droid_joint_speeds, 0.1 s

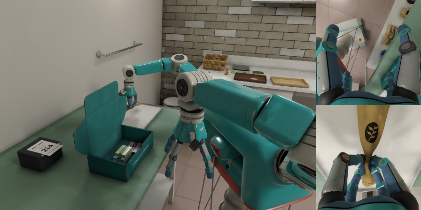R joints 90 105 -91 89 107 -81 86, 404 -602 57, 0 -1 -100, 8 -100 1, 7, tips 0 -14 120, 5 0 122, 0 7 125, -12 0 123. L joints 134 68 -89 117 -50 89 104, 350 170 225, 1 0 -100, 87 50 1, 126, tips 0 73 123, 73 0 123, 0 -73 123, -73 0 123. Torso joints 269. Base. Camera 557 637 605, -23 -89 -40, -97 25 2

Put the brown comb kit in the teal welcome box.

[0.32, 0.10, 0.39, 0.09, -0.01, -0.69, 0.16, 1.00, 0.000, 0.000, 0.000, 0.000, 0.000, 0.000, 0.000, 0.000, 0.000, 0.000, 0.000, 0.000, 0.00, 0.01, 0.00, 0.00, 0.00, 0.00, 0.00, 0.00, 0.000, 0.000, 0.000, 0.000, 0.000, 0.000, 0.000, 0.000, 0.000, 0.000, 0.000, 0.000, 0.000, 0.000, 0.000, 0.00]
